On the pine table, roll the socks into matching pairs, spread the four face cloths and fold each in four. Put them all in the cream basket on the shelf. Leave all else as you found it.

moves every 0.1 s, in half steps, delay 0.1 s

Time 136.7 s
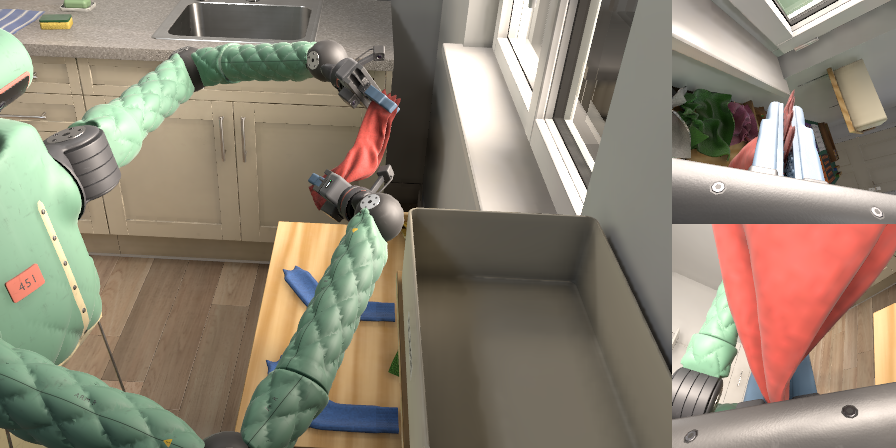C534 R490674546447515583559577525004e462704395 L530642558560515422459422453003e404670679

R486456472478512548500e499456463 L520542495477496554500
R487452476478512548500 L516546494477496554500
R491450479478512546500 L512546495477494554500
R492448484478510548500 L508546494477494554500
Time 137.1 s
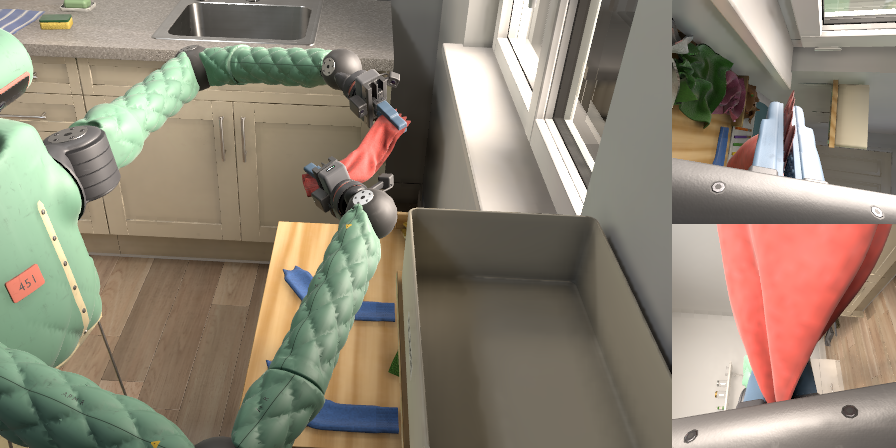C534 R488665541450510586531595507004e461694386 L534652557554525420495406468003e408669677

R495448488478510548500 L502546492477494554500
R500452492480510547500 L498546489479490553500
R506452493482508549500 L495546488483488553500
R512450493484508550500 L490544483485488552500
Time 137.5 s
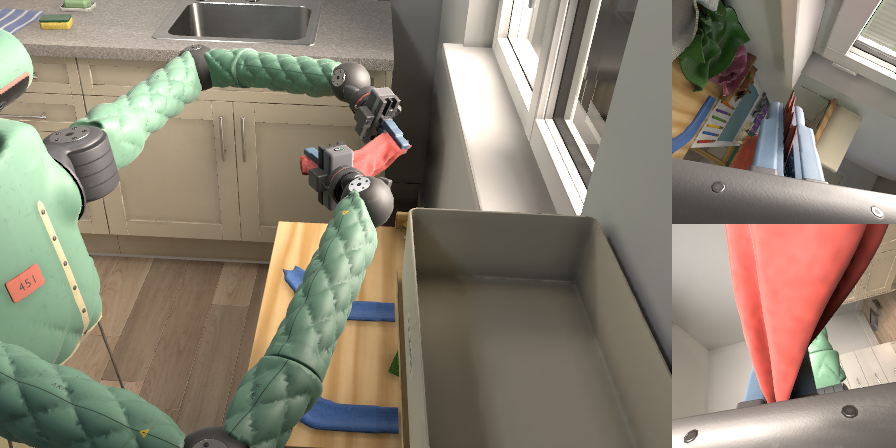C534 R488655539453506588496599491004e461682380 L535663555548531418534407484003e410668677

R516448494482508549500 L487546478485486554500
R520450495482508549500 L484546473482486555500
R524456495482508547500 L482542473483486553500
R526460496482508549500 L480538472485486554500
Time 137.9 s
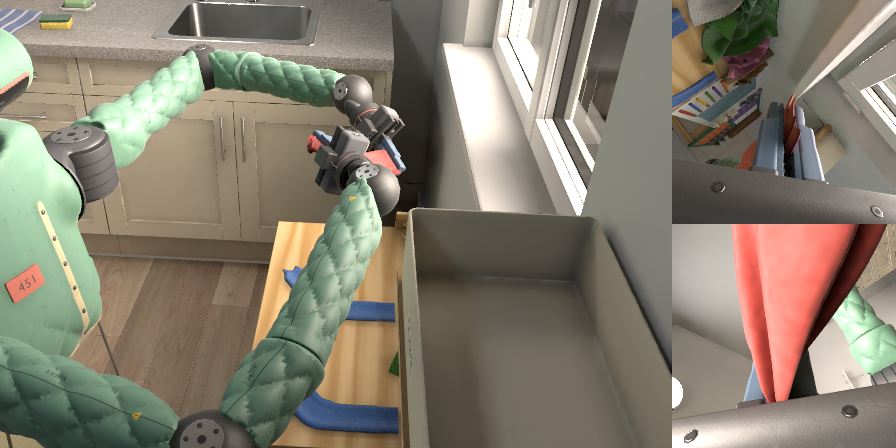C534 R492646538457502590461590480004e461672378 L533673551542539418568426500003e413668676

R526464496484506550500 L478532474487486552500
R532468497484504550500 L474526473487482552500
R540472497486504550500 L467524474489478553500
R544476498486504550500 L462522472492478551500
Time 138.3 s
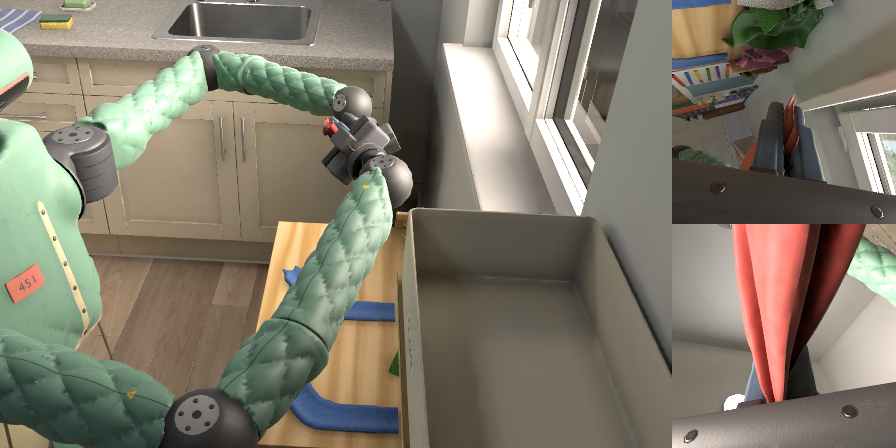C534 R499639538460498592431567472004e460662378 L529681546535546419589458515003e416667675

R548478497486504550500 L456520471492478551500
R550478498486504550500 L455516473492478551500
R548482497485504552500 L455516475493478554500
R538484497488504551500 L462512478494478552500
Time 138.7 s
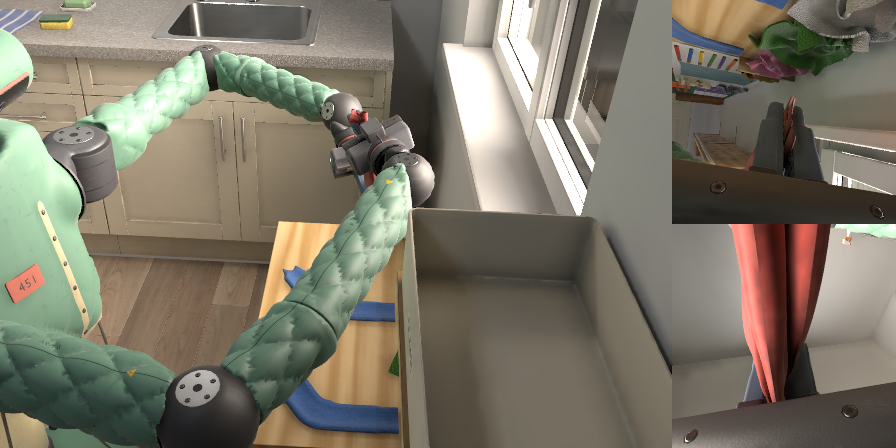C534 R510635537464494593411534468004e461655380 L520685540530554421595494532003e417667675

R528488496489502545500 L471508483493480546500
R513492497494502525500 L483502492496490526500
R502494499 L492498498
hold
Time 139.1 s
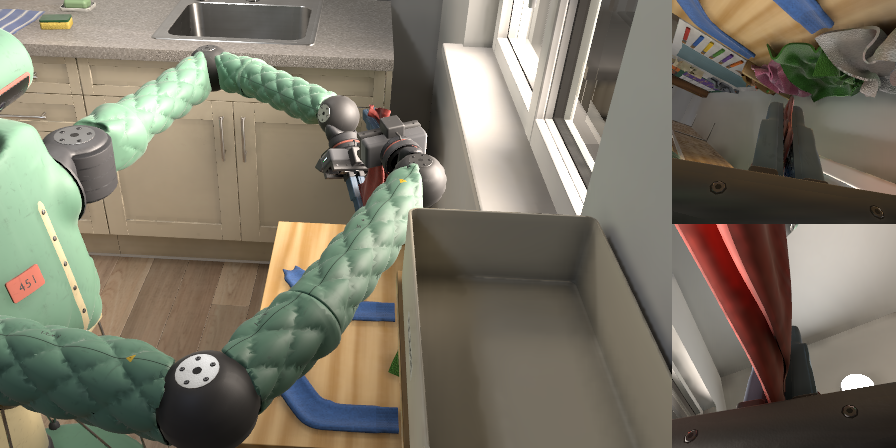C534 R515633537468491594405508469004e461651382 L515688538523558422589519541003e418667674

L499496498500498500500
hold
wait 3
L496496499500500500516
hold
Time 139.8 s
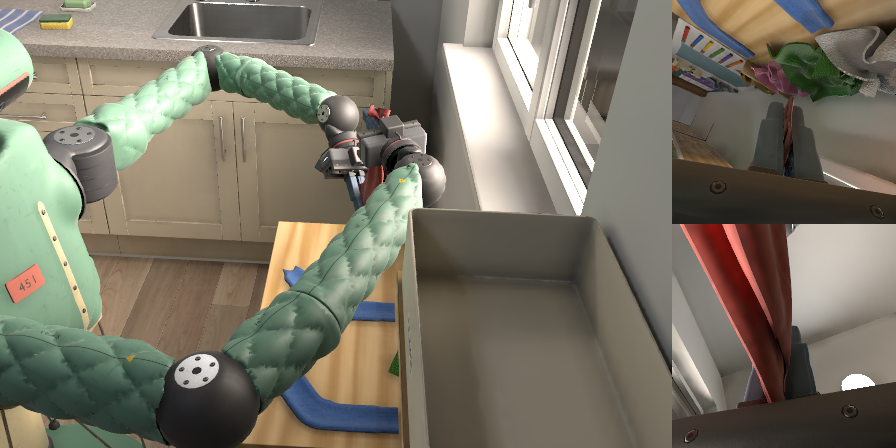C534 R515633537468491594405509469004e461651381 L515687537524558422589519542003e418667674

hold
L498496500
L498496500500500500520
hold
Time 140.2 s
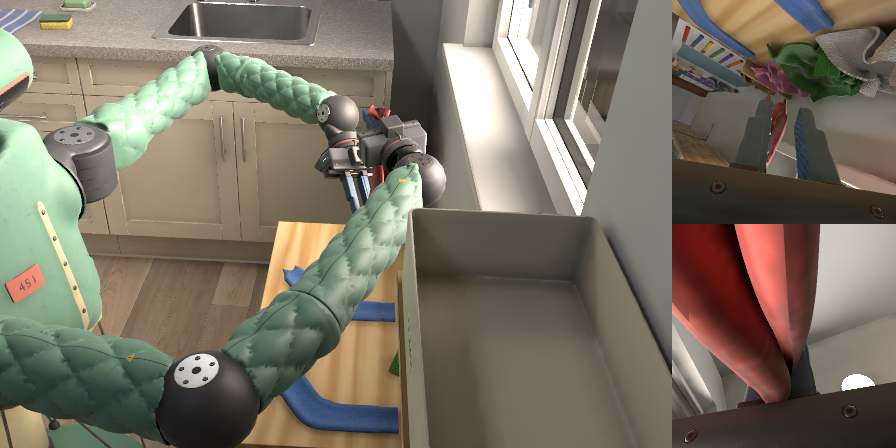C534 R515633537468491594405509469004e461651381 L515687538524558422589520542030e418667674

L496496501500500500504
L495492505
L494488509500500500503
L492484515
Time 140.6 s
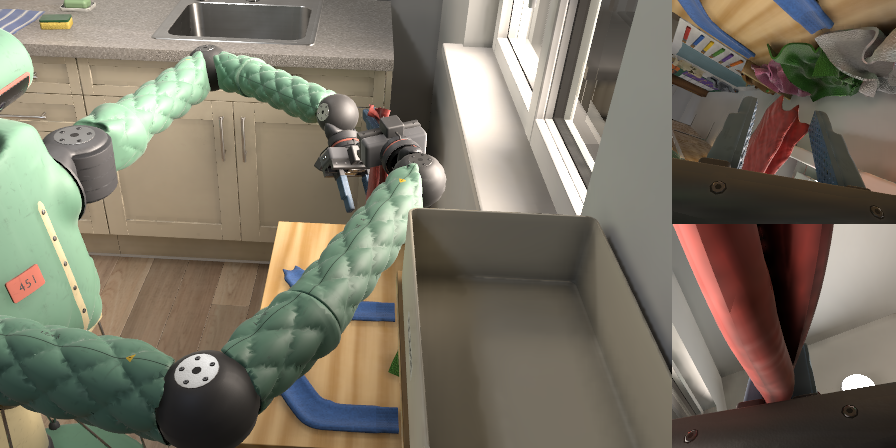C534 R515633537468491594405509469004e461651381 L515686539524558422589520542047e417667675

L491482520500500500503
L491480520
L492482517
L495486511
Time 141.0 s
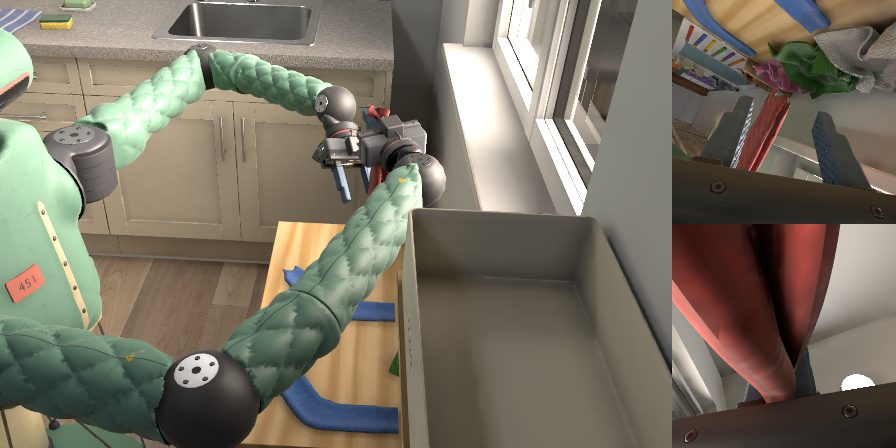C534 R515633537468491594405509469004e461651381 L514684543524557422589520542050e414667676

hold
hold
hold
hold
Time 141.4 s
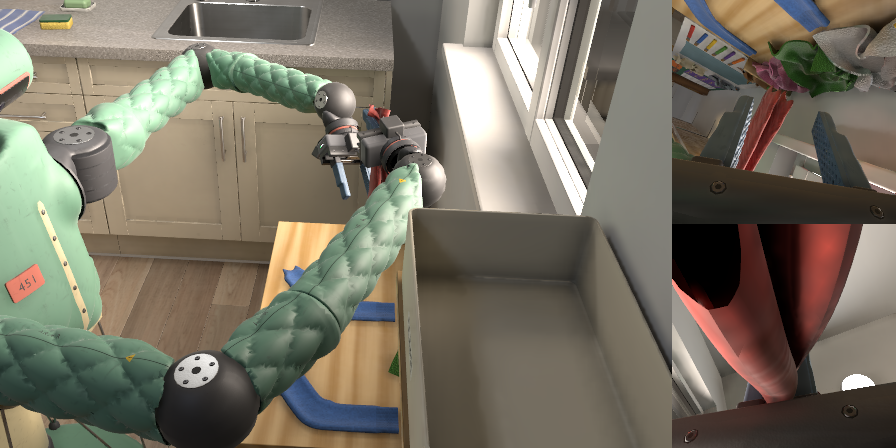C534 R515633537468491594405509469004e461651381 L514683544524557422589520542050e413667676

hold
L496496499
hold
hold
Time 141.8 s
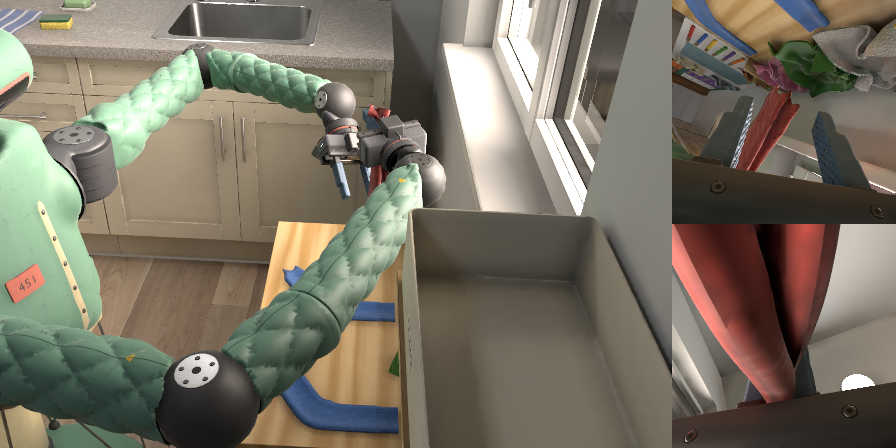C534 R515633537468491594405509469004e461651381 L513683544524557422589520542050e413667676

hold
hold
hold
hold
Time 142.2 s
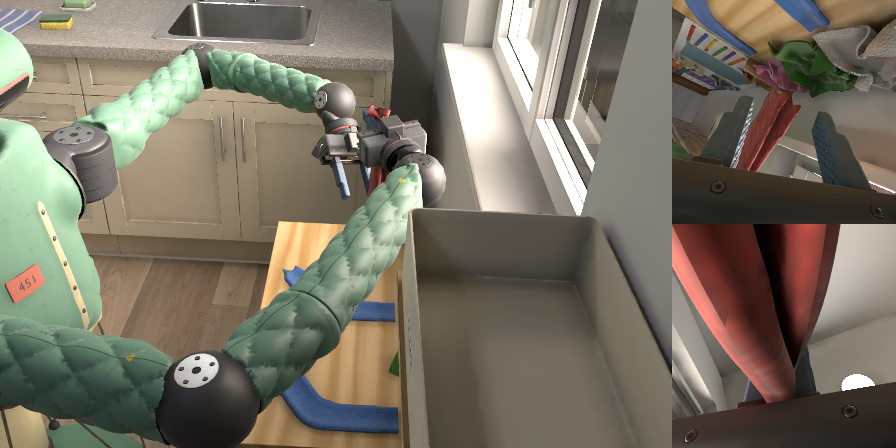C534 R515633537468491594405509469004e461651381 L513683544524557422589520542050e412667676

hold
hold
hold
hold
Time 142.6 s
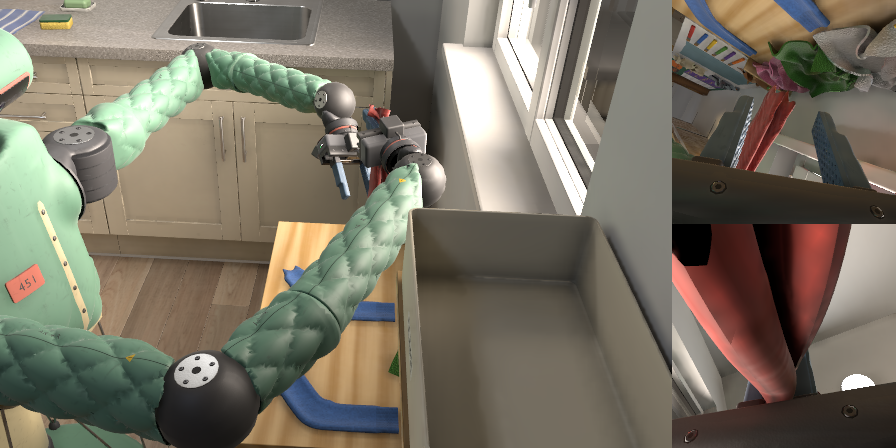C534 R515633537468491594405509469004e461651381 L513683544524557422589520542050e412667676

hold
hold
hold
hold
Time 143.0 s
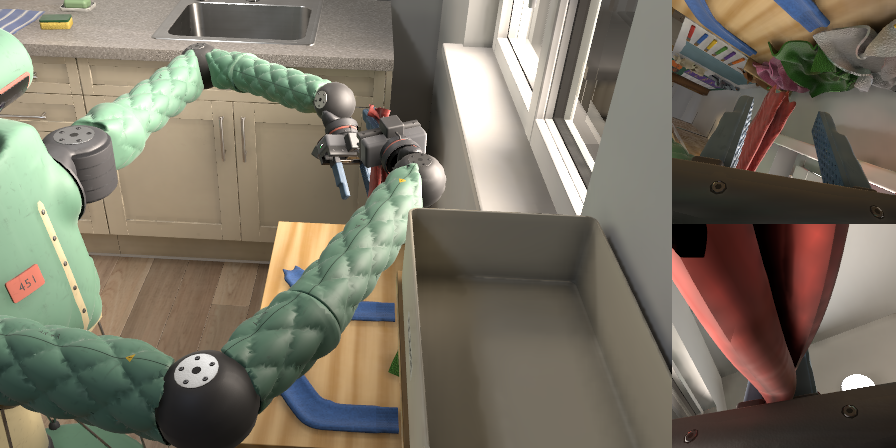C534 R515633537468491594405509469004e461651381 L513683544524557422589520542050e412667676

hold
hold
hold
hold
